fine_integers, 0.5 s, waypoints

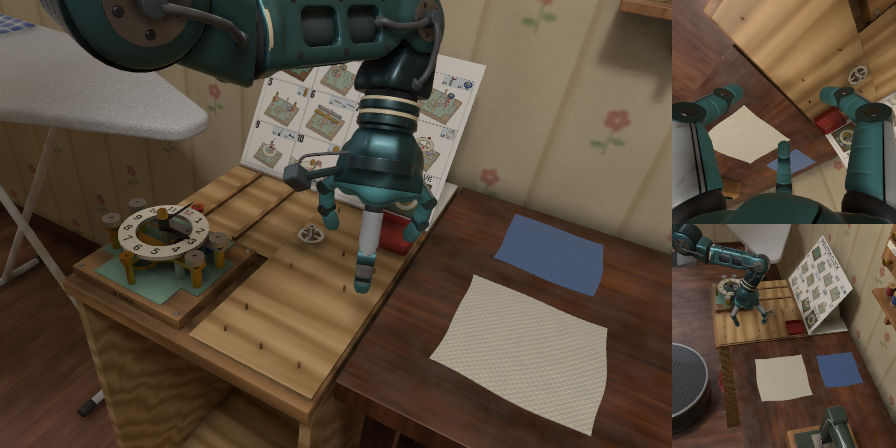R 527 -39 903, 12 10 -99, 74 66 16, 97, tips 0 -61 153, 48 27 153, -48 27 153. Base. Camera 169 -356 1263, 56 59 -58, 76 -64 9
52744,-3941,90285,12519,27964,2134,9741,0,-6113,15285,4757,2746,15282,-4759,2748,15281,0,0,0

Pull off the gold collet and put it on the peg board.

50901,8152,90629,3218,30395,2628,5981,0,-4488,15286,2787,1644,15287,-2790,1646,15286,-8,0,1
